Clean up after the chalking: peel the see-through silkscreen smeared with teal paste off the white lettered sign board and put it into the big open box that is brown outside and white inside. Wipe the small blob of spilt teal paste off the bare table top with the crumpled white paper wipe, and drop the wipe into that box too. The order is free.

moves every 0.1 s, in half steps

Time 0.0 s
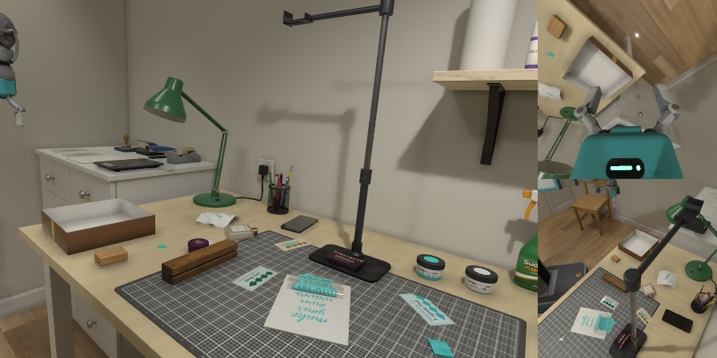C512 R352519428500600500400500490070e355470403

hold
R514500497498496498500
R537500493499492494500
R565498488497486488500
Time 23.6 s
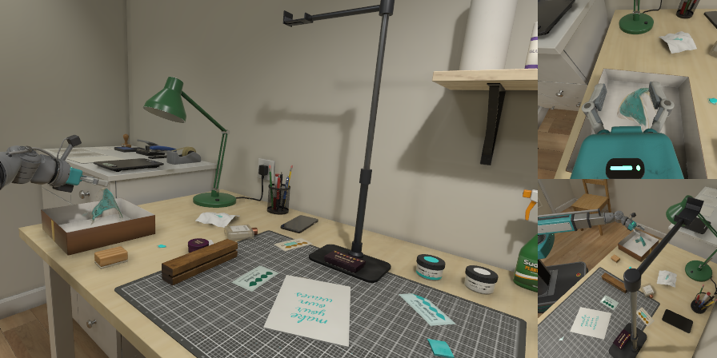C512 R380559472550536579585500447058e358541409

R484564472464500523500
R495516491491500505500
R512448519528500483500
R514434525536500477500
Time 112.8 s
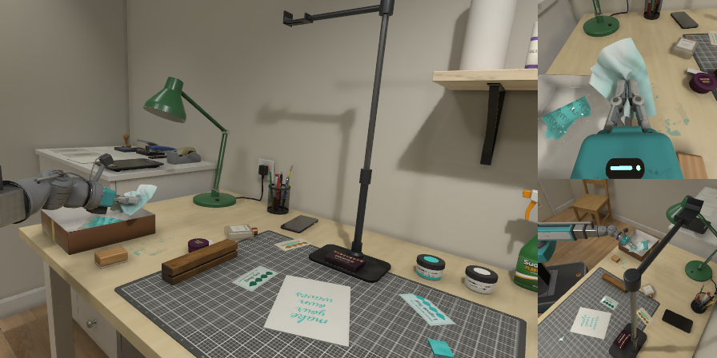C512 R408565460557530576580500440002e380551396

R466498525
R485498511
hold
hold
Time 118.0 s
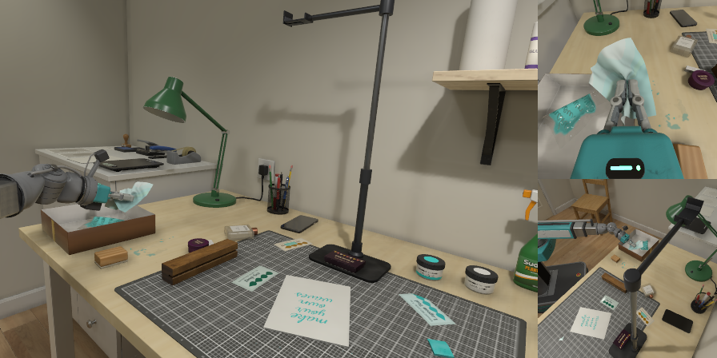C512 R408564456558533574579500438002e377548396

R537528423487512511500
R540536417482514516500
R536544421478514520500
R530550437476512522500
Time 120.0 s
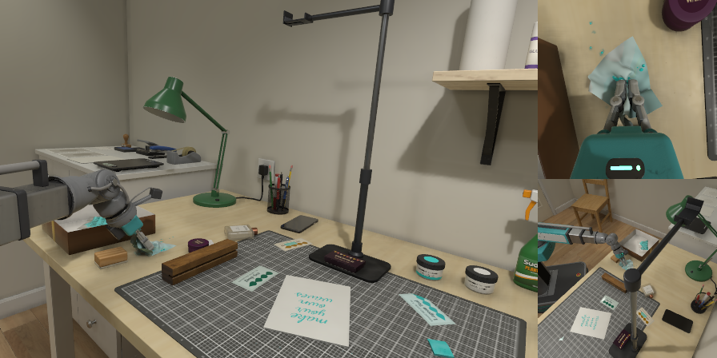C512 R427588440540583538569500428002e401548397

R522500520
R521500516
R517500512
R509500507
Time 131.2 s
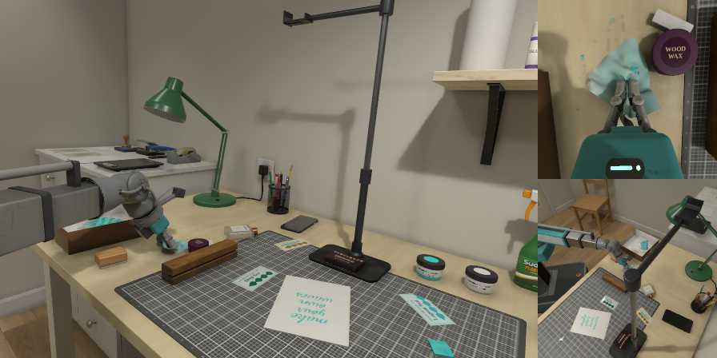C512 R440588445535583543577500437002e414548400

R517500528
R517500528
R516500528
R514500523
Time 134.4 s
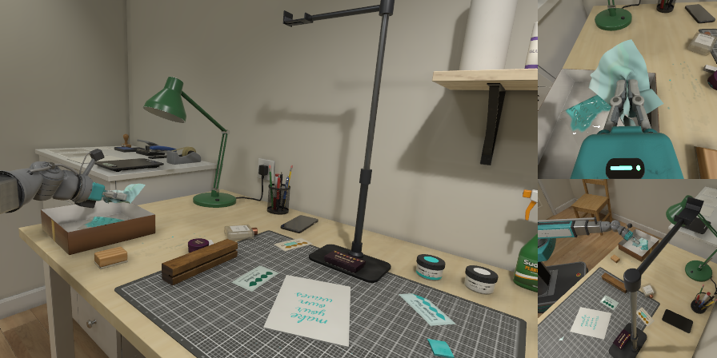C512 R399565464554535576582500442002e373548402

R520502498
R543504494498500502500
R567506492
R583506492496502502500
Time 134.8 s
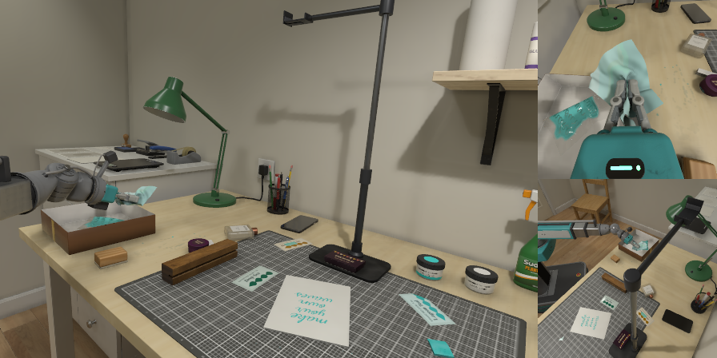C512 R411566463554536576581500442002e380548401

R591510490494502503500
R589512490493502505500
R583522492487502509500
R571534495481502514500
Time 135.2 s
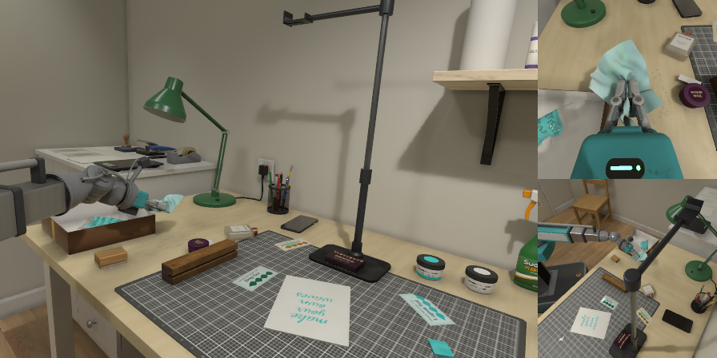C512 R429570461553545572581500441002e397548401

R546544500476502518500
R520548504474500520500
R506548505472500519500
R502546502470500521500
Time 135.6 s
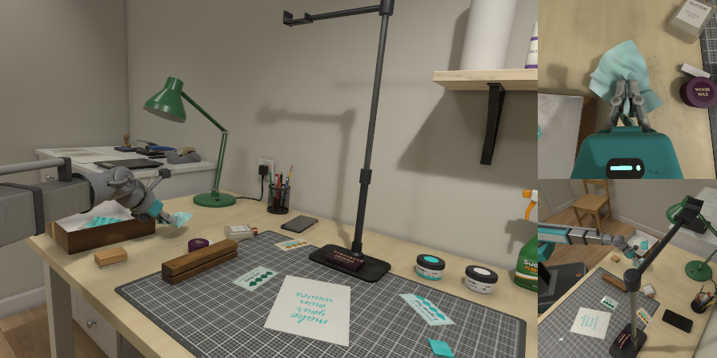C512 R434580462545566561581500441002e405548407

R500544502470500521500
R500538500472500521500
R498528498478500516500
R498518500485500511500
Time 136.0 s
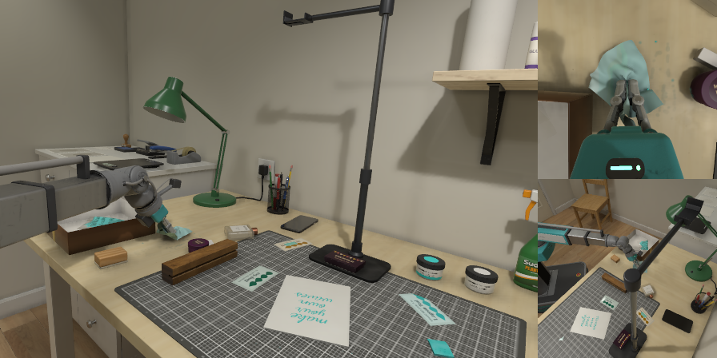C512 R434587462535581547581500441002e410548414

R500512502491500505500
R506506505496500504500
R510502497
R511500491
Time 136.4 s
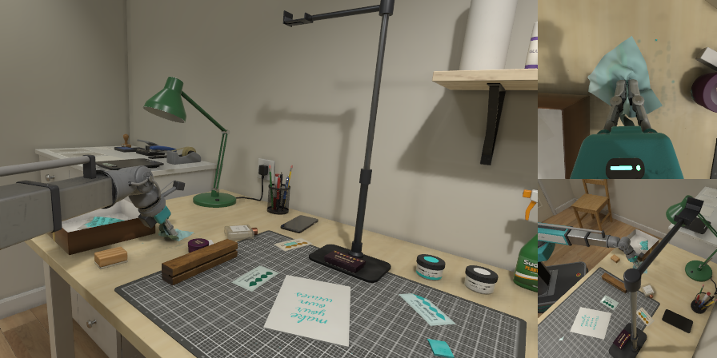C512 R435588462533583545581500441002e412548416

R500500496
R489500505
R485502513
R488502517
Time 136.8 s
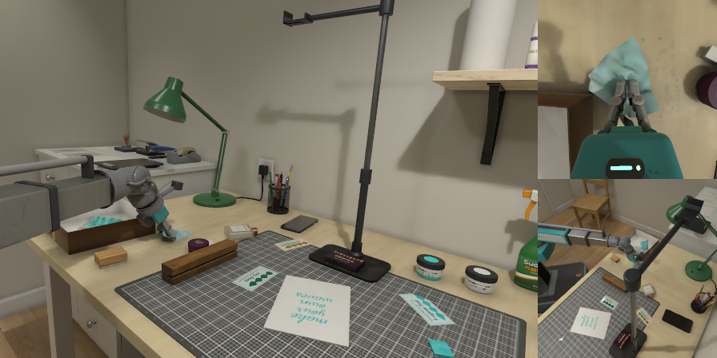C512 R433588463533583545581500441002e411548417

R503500510
R516500501
R519500492
R513500487
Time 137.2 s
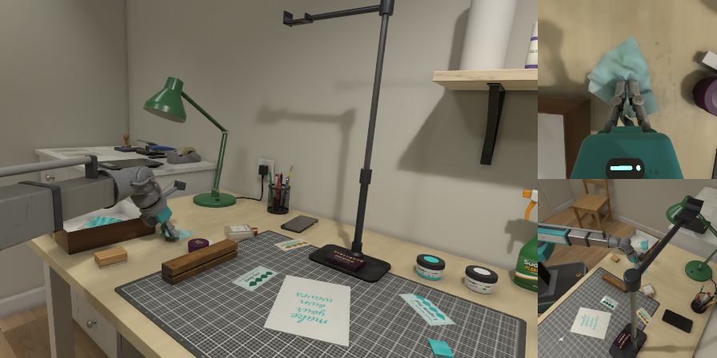C512 R436589463533583545581500441002e412548418

R501500494
R489500505
R487500513
R491500515
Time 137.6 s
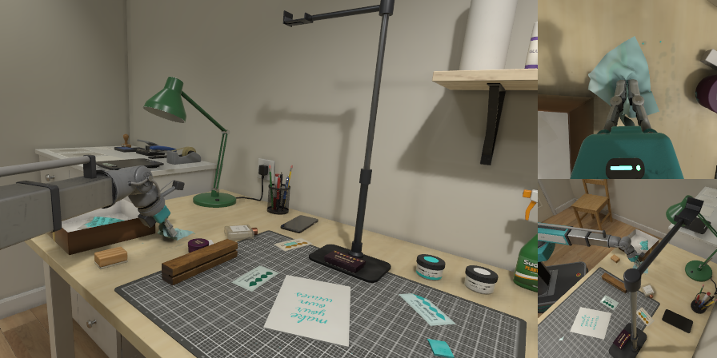C512 R434589464533583545581500441002e411548418

R503500510
R514500501
R519500492
R515500487
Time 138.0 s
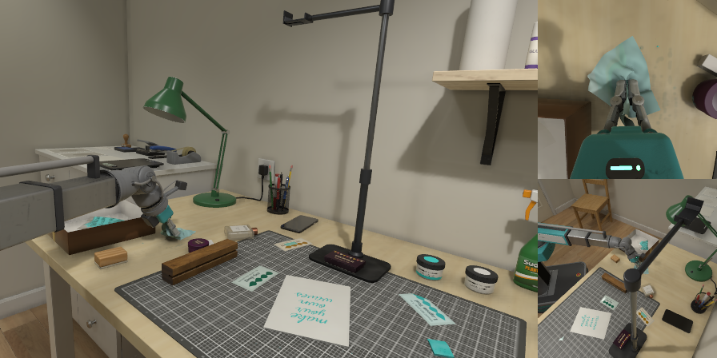C512 R436589464533583545581500441002e413548419

R503500494
R490500503
R487500513
R491500515
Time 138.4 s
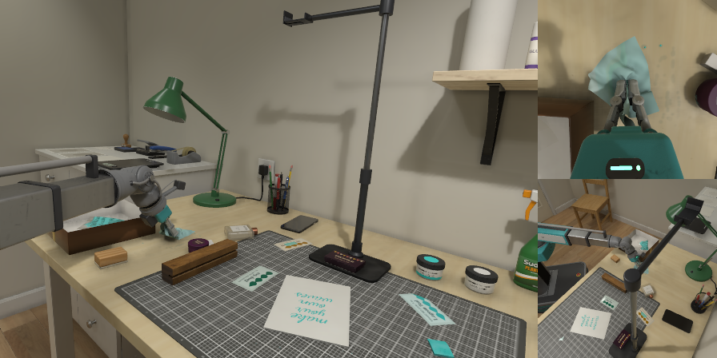C512 R434589465533583545581500441002e412548419

R503500510
R514500501
R517500494
R511500489
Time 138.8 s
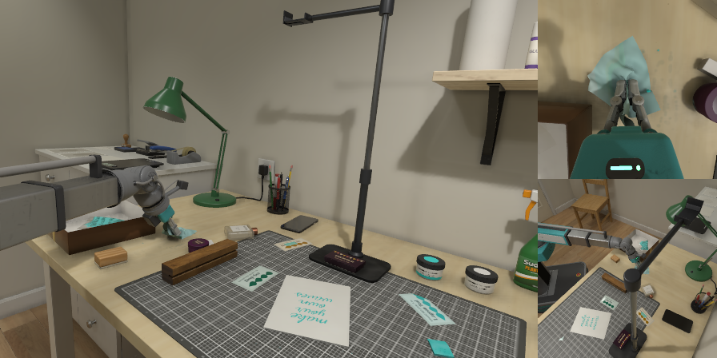C512 R437589465533583545581500441002e413548420

R503500494
R496498504
R495488506509500495500
R500480502515500487500
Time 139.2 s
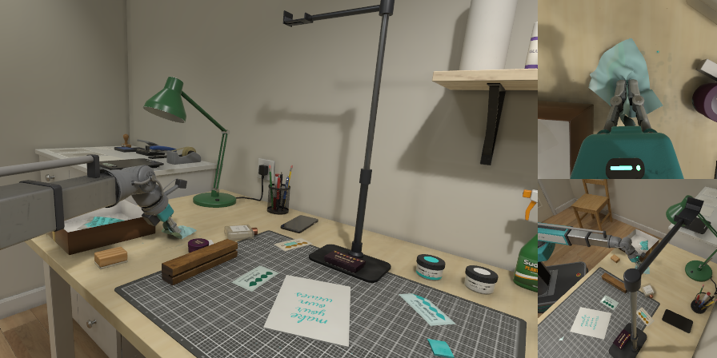C512 R436587466535580548581500441002e413548419

R500484498513500491500
hold
hold
hold
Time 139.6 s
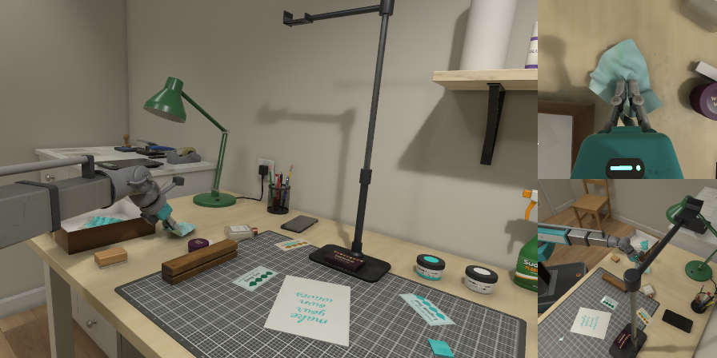C512 R436586466537578551581500441002e411548416

R533496507502506496500
R563492512505510494500
R567502512500508500500
R551510509493506507500
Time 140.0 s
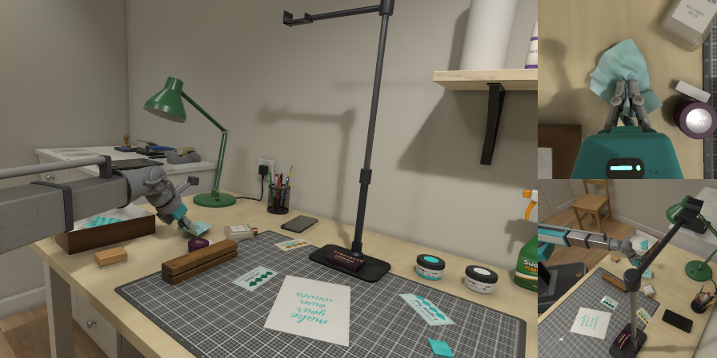C512 R448586468540577549577500437002e419548419

R530516505489504509500
R510514501487502509500
R502510502491502507500
R506504503496500504500
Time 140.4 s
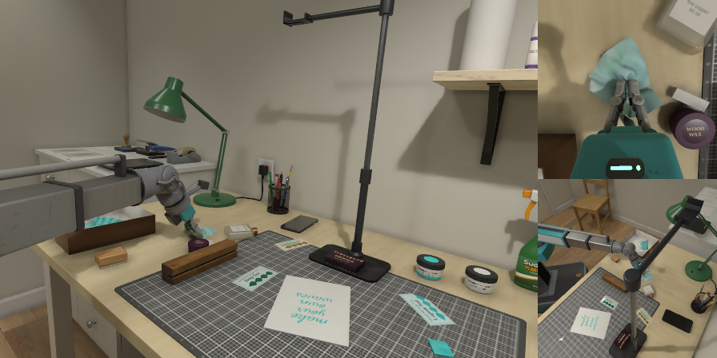C512 R451588469536583543576500435002e424548424

R515502493
R520502484
R503502494
R481500512
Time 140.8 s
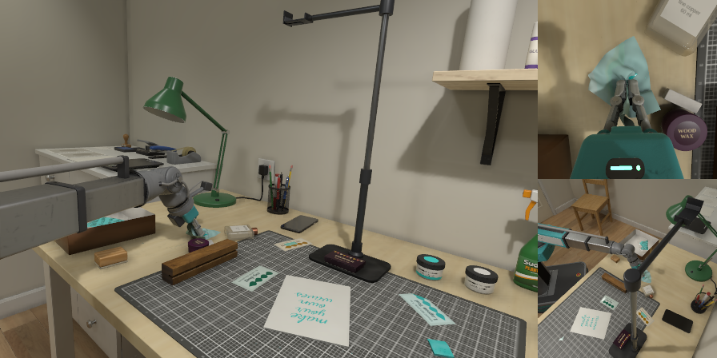C512 R452588467536583543577500436002e426548423

R473500526
R481500528498500502500
R503500512
R523500494
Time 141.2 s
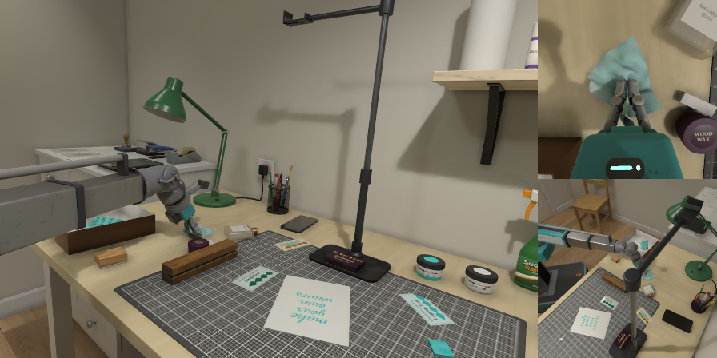C512 R450588471536584542576500436002e424548427

R530500481
R524500478
R505500492
R483500512
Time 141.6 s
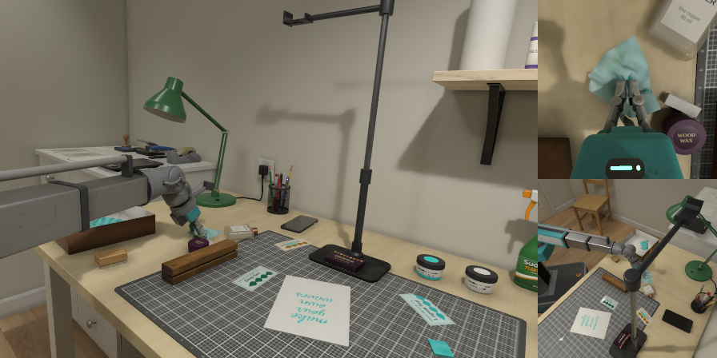C512 R453588469535584542577500436002e428548424

R473500526
R481500526
R503500512
R523500494
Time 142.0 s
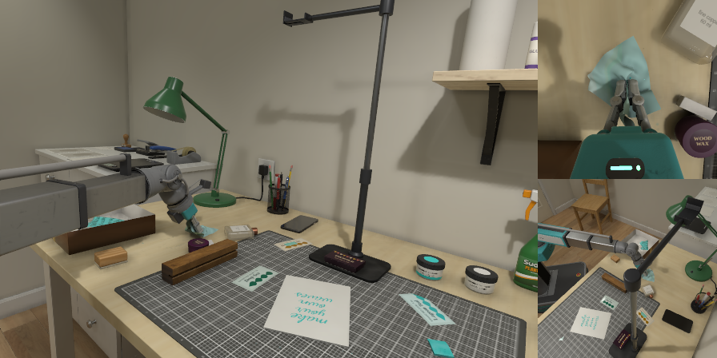C512 R451588472536584542576500436002e425548428

R530500481
R524500478
R503500494
R483500512
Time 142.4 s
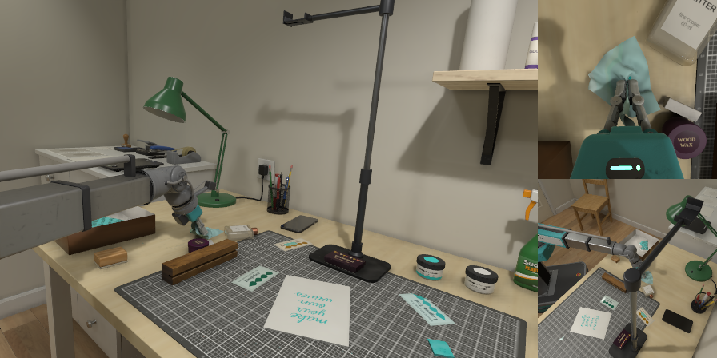C512 R454588470535584542577500436002e429548425

R478500524
R486500523
R503500510
R516498496502500498500
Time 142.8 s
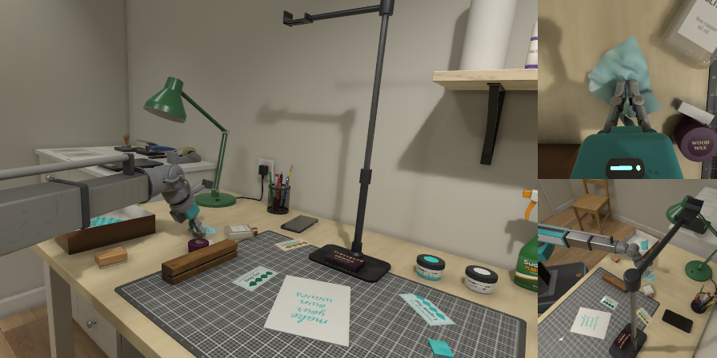C512 R452588473536584542576500436002e426548429

R515492493507500495500
R506484499513500489500
R500474502520500484500
R500464502526500478500
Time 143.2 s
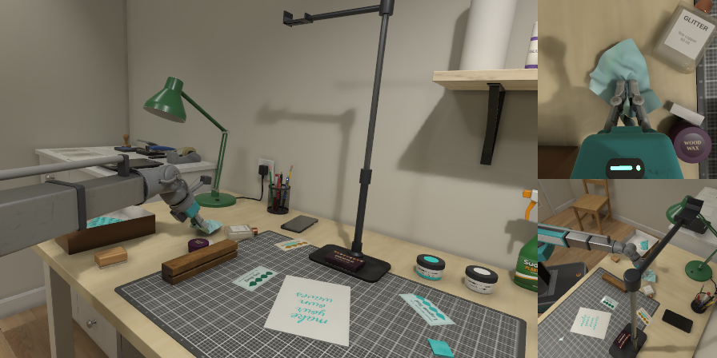C512 R454585473541577549577500436002e425548425

R498456504528498477500
R495452506528496477500
R493448505528496477500
R487448505528496477500
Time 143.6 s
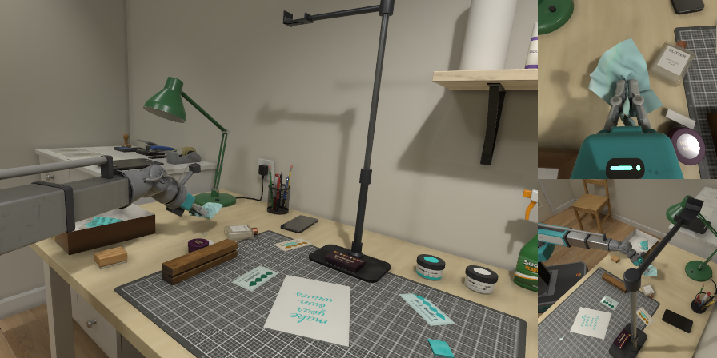C512 R453574474553554566578500437002e420548419

R466450501526496478500
R440454494524496482500
R421466489517496488500
R409482483509496493500
